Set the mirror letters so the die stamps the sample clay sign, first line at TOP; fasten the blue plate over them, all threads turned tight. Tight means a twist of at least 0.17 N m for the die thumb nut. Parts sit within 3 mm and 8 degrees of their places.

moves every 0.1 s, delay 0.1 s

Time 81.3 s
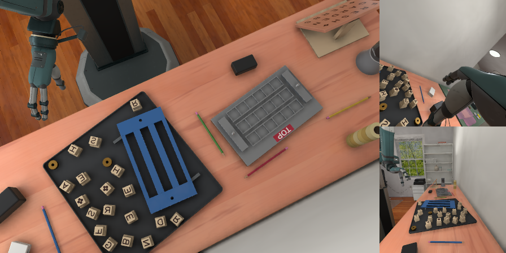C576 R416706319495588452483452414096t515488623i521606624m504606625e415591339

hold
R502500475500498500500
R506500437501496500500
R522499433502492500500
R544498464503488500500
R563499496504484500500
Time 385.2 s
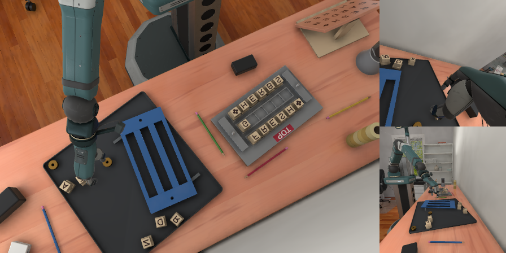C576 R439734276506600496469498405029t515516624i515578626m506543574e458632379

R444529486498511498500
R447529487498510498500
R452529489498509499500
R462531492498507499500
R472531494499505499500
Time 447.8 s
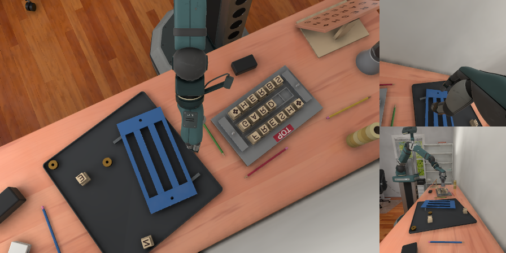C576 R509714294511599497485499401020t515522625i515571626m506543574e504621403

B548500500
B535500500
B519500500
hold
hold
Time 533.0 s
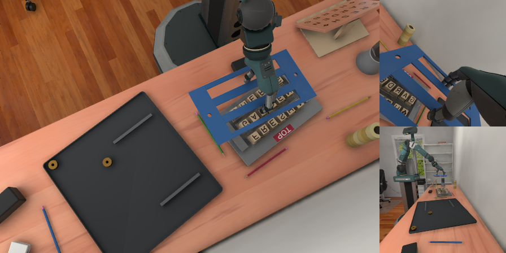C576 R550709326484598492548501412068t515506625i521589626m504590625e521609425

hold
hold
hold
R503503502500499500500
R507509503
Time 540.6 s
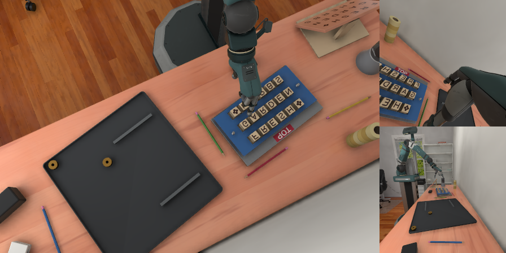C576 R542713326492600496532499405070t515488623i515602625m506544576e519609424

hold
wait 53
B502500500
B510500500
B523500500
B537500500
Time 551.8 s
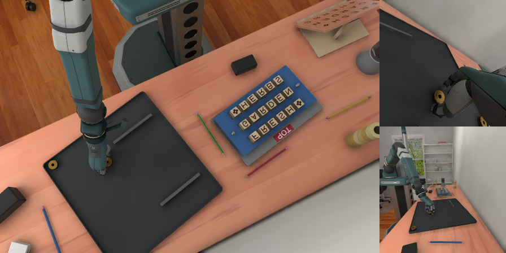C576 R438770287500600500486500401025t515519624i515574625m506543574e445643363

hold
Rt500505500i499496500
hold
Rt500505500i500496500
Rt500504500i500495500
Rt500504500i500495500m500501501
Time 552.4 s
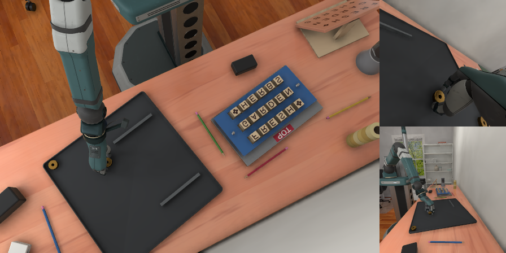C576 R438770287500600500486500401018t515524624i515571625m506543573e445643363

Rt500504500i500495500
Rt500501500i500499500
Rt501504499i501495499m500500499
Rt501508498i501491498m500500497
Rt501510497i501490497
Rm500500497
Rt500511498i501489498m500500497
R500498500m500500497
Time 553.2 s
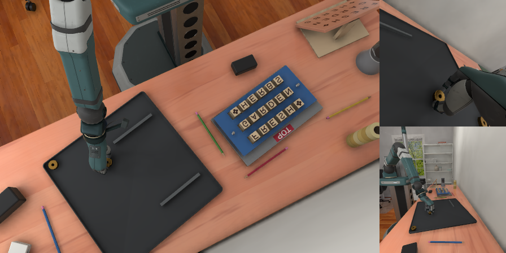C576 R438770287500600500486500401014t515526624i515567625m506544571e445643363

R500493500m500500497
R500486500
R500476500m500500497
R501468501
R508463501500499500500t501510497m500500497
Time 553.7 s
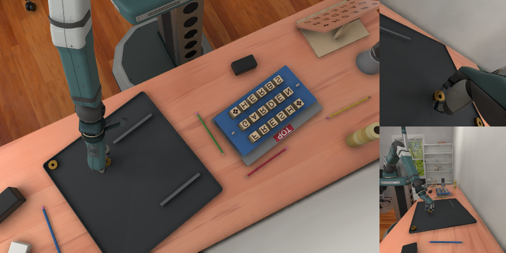C576 R438765287500600500486500401014t515527624i515567626m506544567e445640365

R518462501500497500500
R529461501500494500500
R538461502500493500500m500501498
R545461502500492500500
R549461503500491500500
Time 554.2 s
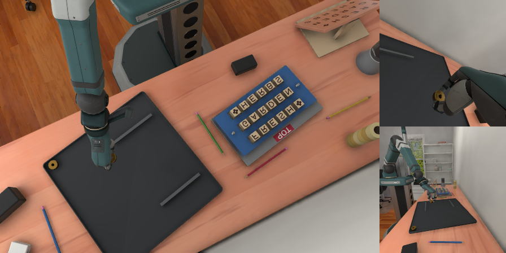C576 R449746287500600499493499400014t515527624i515567626m506544564e451627374

R551462502500490500500
R552463503500490500500
R553463503500490500500
R552463503500491499500
R548467502500492499500
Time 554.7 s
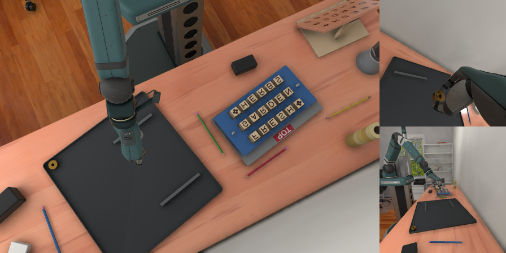C576 R474727289500600499510499401015t515527624i515567626m506545562e461617384

R542471502500493500500
R532479502500494500500
R522485501500496500500
R511493501
hold
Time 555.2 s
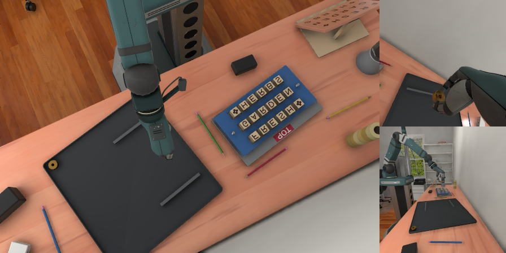C576 R492714290500600499522499402015t515527624i515567626m506545562e466613390

hold
hold
R508504503499499500500
R516509507499497500500
R528516512500494500500
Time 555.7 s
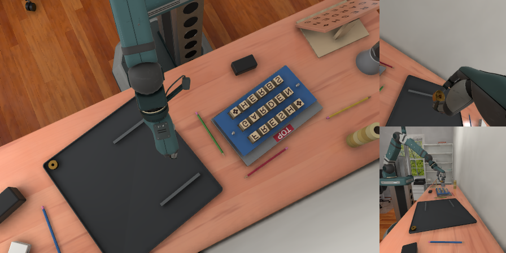C576 R495714290501600498523498403015t515527624i515567626m506545562e467613390

R539522517500492500500
R549528520500491499500
R554531522499490499500
R556533523500489499500
R556533524500489499500
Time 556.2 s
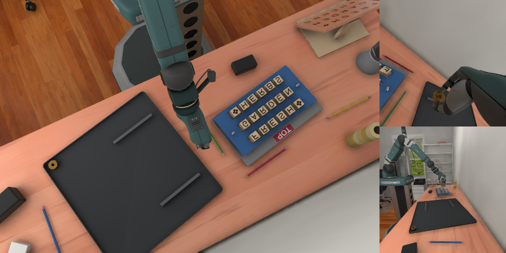C576 R516727299501600498538498407015t515527624i515567626m506545562e475617388

R553532522500490499500
R548532521499491499500
R540533517499493499500
R531533513500494499500
R518529508
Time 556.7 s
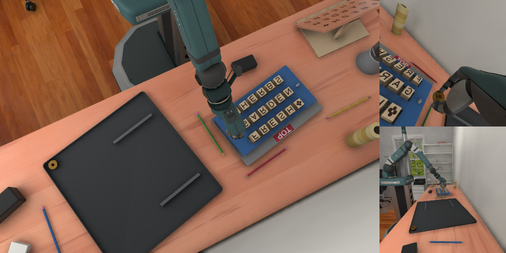C576 R539744309502600498552497414015t515527624i515567626m506545562e488626384

R507523504
R501513501
hold
hold
hold
R499505501
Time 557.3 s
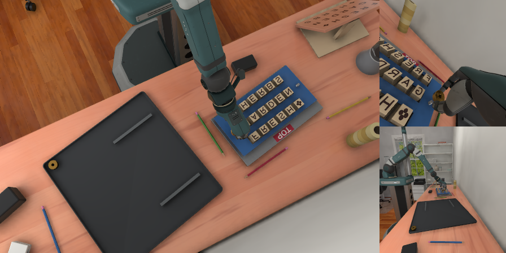C576 R543752310503600498553497415015t515527624i515567626m506545562e493632381

R499512502
R499515502
R499513501
R499509500
R499507500
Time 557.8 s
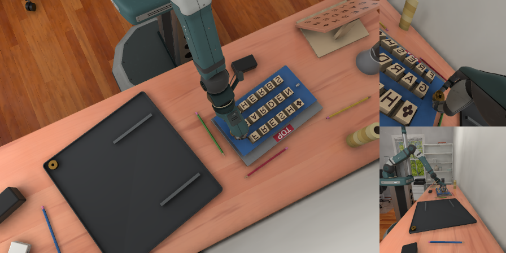C576 R542757311503600498553497415015t515527624i515567626m506545562e494635379

R500506500
R500505500
R500503500
hold
hold
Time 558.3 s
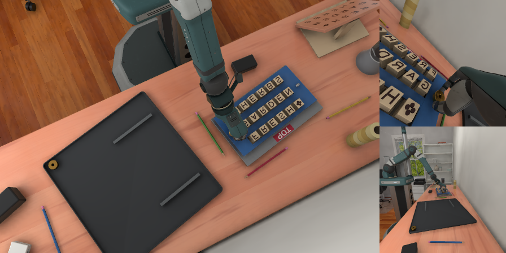C576 R542760311503600498553497415015t515526624i515567626m506545562e495637378

R499501500503504498500
R499501499506510495500
R498502499507517490500
R497502499507521486500
R496502500506524483500
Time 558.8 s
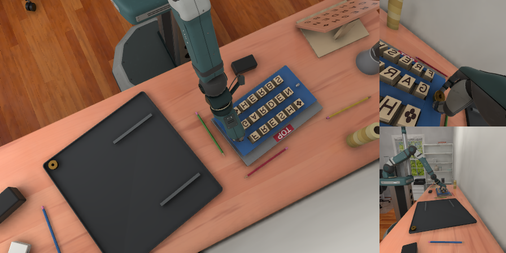C576 R542760311513599504538499408015t514526624i515567626m506545562e494637377

R496502501505524481500
R496503501503523480500
R496503502502522479500
R496503502500521477500
R496504503499519476500
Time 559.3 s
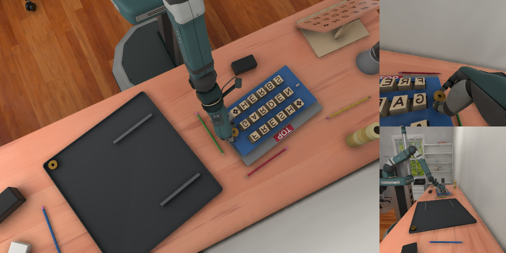C576 R542760311547588499499499400015t514526624i515567626m506545562e493638376

R497504503498516477500
R497504503497513479500
R498503502498507487500
R499502501499503495500
hold
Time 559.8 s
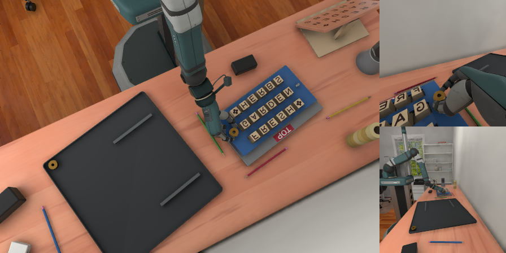C576 R541761311570569484477500403015t515526624i515567626m506545562e494643373

hold
Rt501505499i501494498
Rt500501500i500500501
Rt500498500i500502500
Rt500496500i500504500
hold
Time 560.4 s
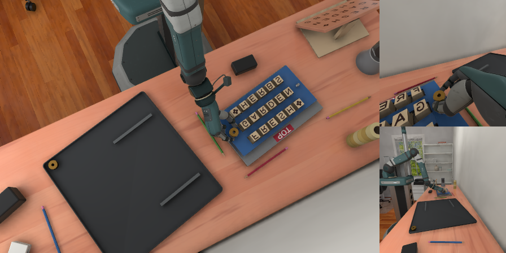C576 R541761311570569484477500403017t515525624i515569626m506545562e494644373

hold
Ri500502500m500499505
Rm500498507
R500496500i500500499m500498508
R500489500i500499500m500500506
R501485500501499503500m500501505
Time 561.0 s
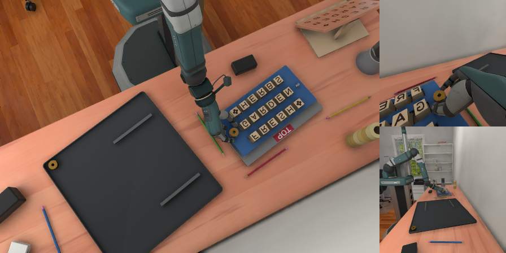C576 R541761311570569484477500403020t515522624i515572626m506543569e494643373

R501485500502496508500m500500502
R502488501504491515500m500501502
R503492500507486522500
R503495500509482526500
R503496500510480527500m500500501
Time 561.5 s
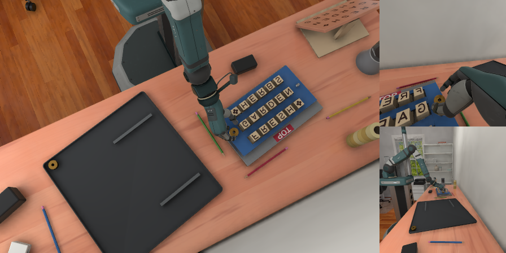C576 R541755312557582495488502401021t515522624i515572626m506543574e492635378

R503496499511478526500
R504496499513477525500
R504497499514475523500
R504497499514474522500
R503498499514474519500
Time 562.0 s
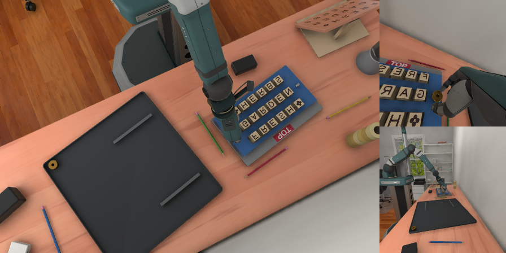C576 R541754312511596526522524405021t515522624i515572626m506543574e493635378

R503498498514477516500
R503499498512481512500
R502499499509486508500
R501499500505492505500
R500499501502497502500
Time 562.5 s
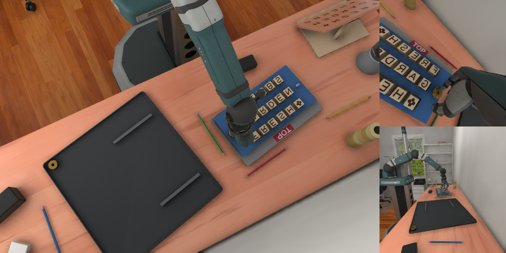C576 R542753312474586543545550426021t515522624i515572626m506543574e498648373

R500500501
R500500500500500500500
R500500500
R499502500
R499504500
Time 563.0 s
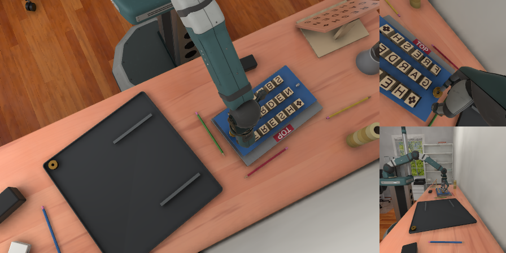C576 R542752312471585544546553429021t515522624i515572626m506543574e498649372

R499506500
R500505500
R498504500
R495503499501501500500i500501500
R492503499
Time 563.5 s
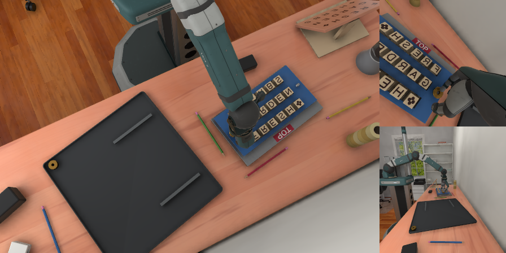C576 R541754312472585544546552428020t515522624i515570625m506543574e498650372

R490503501501501500500
R490502505500501500500i499504500
R491502507
R494503509i499504500
R496503510i499504500
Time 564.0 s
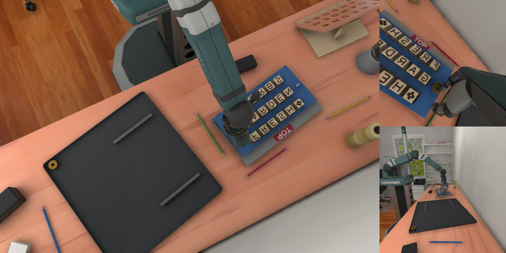C576 R538755312473585544545552427020t515522624i515570625m506543574e496648372

R499502510501499501500i499505501
R502503510
R505503508501498501500
R506504507
R507504504501498501500
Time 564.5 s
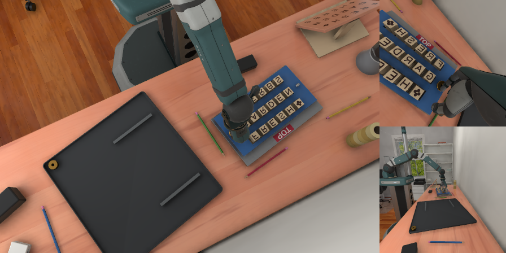C576 R538754316472585544546552428021t515522624i515572625m506543574e497645374

R508504502
R508503499
R507503497
R505503495i500505501
R503503493500500500500i500506502
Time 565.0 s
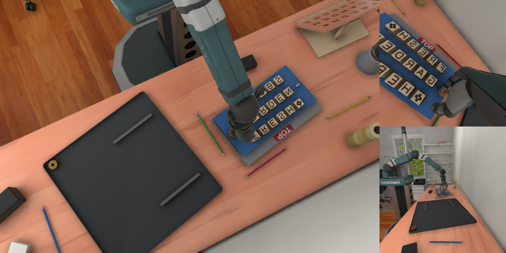C576 R542755316471585544547553429020t515522624i515570625m506543574e499648373

R500502492500501500500i500507502
R497502492i500509502
R494502493500501500500
R491503496500502500500i499510500
R490503499
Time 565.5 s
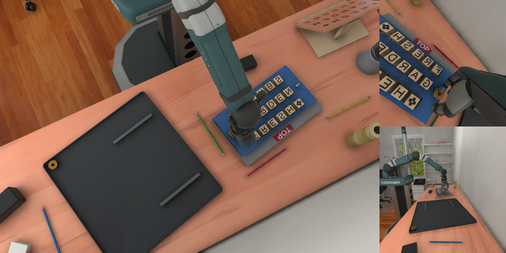C576 R542755312471585544547552429019t515522624i516569626m506543574e499651372

R489504502i498509500
R490504504501501501500
R491504507
R493505510
R496505511i499505501
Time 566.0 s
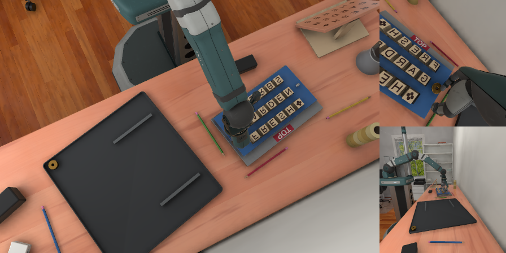C576 R538754312473585544545552427021t515522624i515573625m506543574e496648372

R500505511501499501500
R502505510501498501500
R505504509501498501500
R506504507501498501500
R508504505
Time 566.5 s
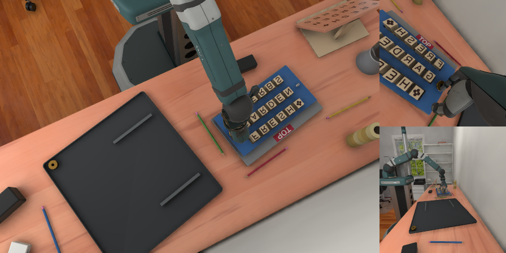C576 R538754316472585544546552428021t515522624i514572625m506543574e497645374

R508504502501499501500i500505501
R508504499501499501500
R507504496
R505504494
R503503493i500507501
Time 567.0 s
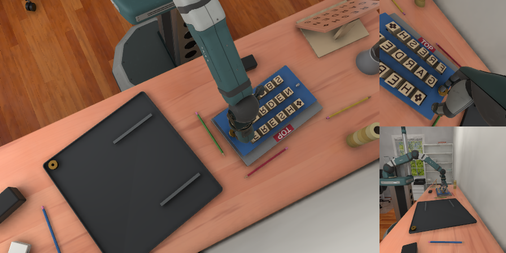C576 R542755315471585544547553429020t515522624i515570625m506543574e499648373

R500503493500501500500i500508501
R497503493500502500500
R496503494
Ri499509500
Ri499509500
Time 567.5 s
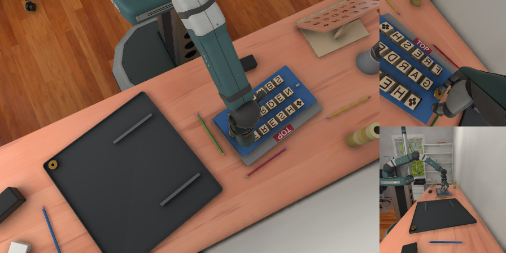C576 R542755312472585544546552428020t515522624i516570626m506543574e499651372

Ri499510500
hold
R497502500i498509501
R494502499501501500500i498509501
R491503499i498509501
